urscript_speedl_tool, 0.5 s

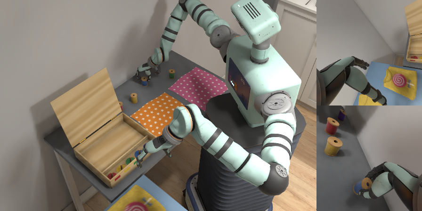R -93 1289 1427, 0 100 0, -97 0 22, 29, tips 13 16 105, 18 58 106, 4 58 106. L -21 922 643, 0 100 0, 96 0 28, 81, tips 13 10 103, 18 -89 104, 3 -90 105. Base. Camera 1332, -1 72 69, 100 1 0

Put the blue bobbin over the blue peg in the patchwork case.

speedl(in_tool([0.045, -0.007, -0.098, 0.00, 0.00, -0.03]), a=5) # right
rq_move(218) # right
set_thumb([0.002, 0.026, -0.007]) # right
set_index([-0.001, -0.016, -0.006]) # right
set_middle([0.000, -0.011, -0.004]) # right
speedl(in_tool([0.000, 0.000, 0.000, 0.00, 0.00, 0.00]), a=5) # left
rq_move(0) # left
set_thumb([0.000, 0.000, 0.000]) # left
set_index([0.000, 0.000, 0.000]) # left
set_middle([0.000, 0.000, 0.000]) # left
set_base([0.000, 0.000, 0.000])
